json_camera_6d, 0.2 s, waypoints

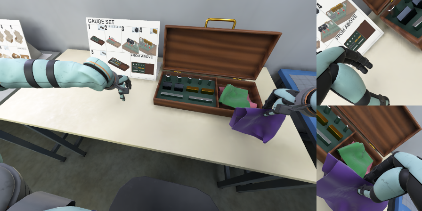R 337 18 389, 3 60 80, 26 -78 57, 0, tips 14 31 104, 17 43 106, 4 43 105. L -138 -55 539, 3 59 80, -18 79 -58, 56, tips 12 -5 105, 18 -74 105, 3 -73 105. Base. Head 11 46. Camera 515, -3 -60 -80
{"right": {"position": [0.337, 0.018, 0.389], "rotation": [-0.964, -0.193, 0.182, 0.263, -0.780, 0.568], "gripper": 0.000, "thumb": [0.014, 0.031, 0.104], "index": [0.017, 0.043, 0.106], "middle": [0.004, 0.043, 0.105]}, "left": {"position": [-0.138, -0.055, 0.539], "rotation": [0.984, 0.126, -0.128, -0.177, 0.794, -0.581], "gripper": 0.056, "thumb": [0.012, -0.005, 0.105], "index": [0.018, -0.074, 0.105], "middle": [0.003, -0.073, 0.105]}, "base": [0.000, 0.000, 0.000], "head": [0.201, 0.800]}

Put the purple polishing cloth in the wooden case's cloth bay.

{"right": {"position": [0.336, 0.018, 0.391], "rotation": [-0.964, -0.192, 0.184, 0.264, -0.779, 0.569], "gripper": 0.000, "thumb": [0.017, 0.064, 0.087], "index": [0.016, 0.021, 0.093], "middle": [0.004, 0.032, 0.099]}, "left": {"position": [-0.138, -0.055, 0.541], "rotation": [0.984, 0.124, -0.131, -0.177, 0.793, -0.582], "gripper": 0.056, "thumb": [0.012, -0.005, 0.105], "index": [0.018, -0.074, 0.105], "middle": [0.003, -0.074, 0.105]}, "base": [-0.001, -0.017, 0.000], "head": [0.200, 0.800]}
